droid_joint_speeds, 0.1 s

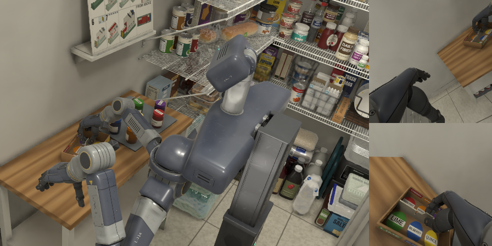R joints -57 54 72 85 -27 -67 -37, 589 -49 64, 7 4 -100, 96 28 8, 8, tips 15 34 125, 24 58 126, 6 58 125, -10 43 56, -22 41 51. L joints -90 -60 136 131 75 -109 18, 331 343 241, 0 0 -100, -100 0 0, 96, tips 15 12 123, 21 -106 124, 4 -106 125, -13 -107 122, -28 -104 102. Torso joints 592. Base. Camera -226 932 1070, 32 -77 -56, -85 -49 18

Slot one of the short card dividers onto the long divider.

[0.00, 0.00, 0.00, 0.00, 0.00, 0.00, 0.00, 0.82, 0.000, 0.000, 0.000, 0.000, 0.000, 0.000, 0.000, 0.000, 0.000, 0.000, 0.007, -0.017, 0.000, 0.000, 0.000, 0.00, 0.00, 0.00, 0.00, 0.00, 0.00, 0.00, 0.00, 0.000, 0.000, 0.000, 0.000, 0.000, 0.000, 0.000, 0.000, 0.000, 0.000, 0.000, 0.000, 0.000, 0.000, 0.000, 0.000, 0.000, 0.000, 0.00]
